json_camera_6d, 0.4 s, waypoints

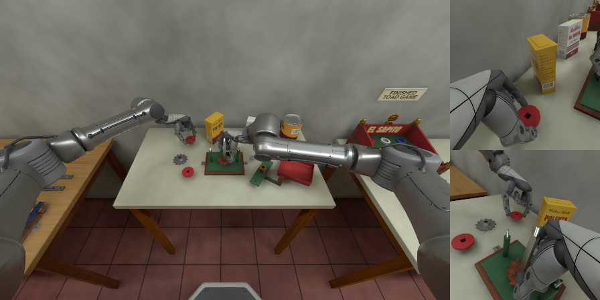R -4 21 709, -33 77 54, -48 -63 60, 19, tips 16 26 122, 17 75 123, 7 47 80, -11 43 72. L -161 -56 803, 31 79 53, -56 60 -57, 25, tips 14 -21 134, 17 -77 135, 7 -48 67, -11 -47 60. Base. Head 0 46. Camera 1341, 0 -69 -72
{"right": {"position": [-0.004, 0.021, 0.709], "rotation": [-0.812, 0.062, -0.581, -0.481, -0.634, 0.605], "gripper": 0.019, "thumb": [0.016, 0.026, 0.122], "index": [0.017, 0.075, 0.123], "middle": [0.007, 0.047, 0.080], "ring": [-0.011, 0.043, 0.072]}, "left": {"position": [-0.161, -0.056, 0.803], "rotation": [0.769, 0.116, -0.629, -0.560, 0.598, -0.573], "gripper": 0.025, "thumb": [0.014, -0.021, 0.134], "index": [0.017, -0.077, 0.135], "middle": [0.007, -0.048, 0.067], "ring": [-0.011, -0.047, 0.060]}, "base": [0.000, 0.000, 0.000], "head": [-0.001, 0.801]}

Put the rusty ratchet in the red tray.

{"right": {"position": [-0.004, 0.034, 0.723], "rotation": [-0.812, 0.062, -0.580, -0.480, -0.637, 0.603], "gripper": 0.019, "thumb": [0.016, 0.026, 0.122], "index": [0.017, 0.074, 0.123], "middle": [0.007, 0.048, 0.080], "ring": [-0.011, 0.043, 0.071]}, "left": {"position": [-0.161, -0.057, 0.802], "rotation": [0.769, 0.117, -0.628, -0.559, 0.599, -0.573], "gripper": 0.010, "thumb": [0.015, -0.046, 0.128], "index": [0.020, -0.052, 0.128], "middle": [0.007, -0.048, 0.068], "ring": [-0.011, -0.046, 0.061]}, "base": [0.000, 0.000, 0.000], "head": [0.000, 0.801]}
